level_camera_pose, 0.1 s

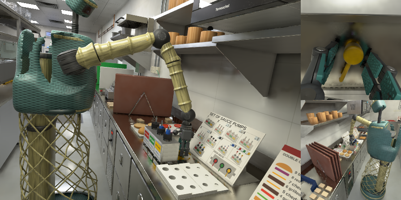R 256 513 1125, 0 100 0, -9 0 100, 56. Base. Camera 544, 2 19 98, 99 -11 0
R564628531500600500491500600056 B500500500

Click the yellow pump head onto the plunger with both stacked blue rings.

R564630531500600500491500600056
